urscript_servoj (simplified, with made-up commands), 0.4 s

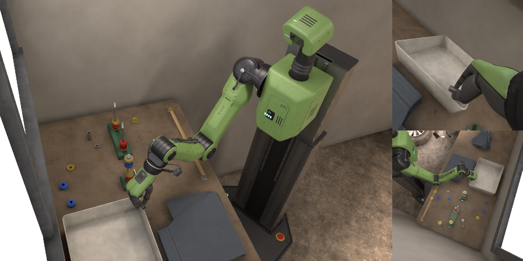R joints 30 2 103 -96 11, 599 -172 927, 1 8 -100, 98 -17 0, 3, tips 15 33 124, 16 58 126, 7 45 63, -10 43 56. Torso joints 687. Base. Camera 1115 363 2109, -56 -39 -73, -66 74 11
servoj([0.5154, 0.0435, 1.8034, -1.6690, 0.1918])
rq_move(246)
set_thumb([0.015, 0.033, 0.124])
set_index([0.016, 0.058, 0.126])
set_middle([0.007, 0.045, 0.063])
set_ring([-0.010, 0.043, 0.056])
set_torso([0.687])
set_base([0.000, 0.000, 0.0000])

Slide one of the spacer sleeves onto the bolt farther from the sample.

servoj([0.5129, 0.0443, 1.8139, -1.6744, 0.1935])
rq_move(255)
set_thumb([0.017, 0.046, 0.120])
set_index([0.018, 0.046, 0.122])
set_ring([-0.010, 0.042, 0.056])
set_base([-0.040, 0.000, 0.0243])
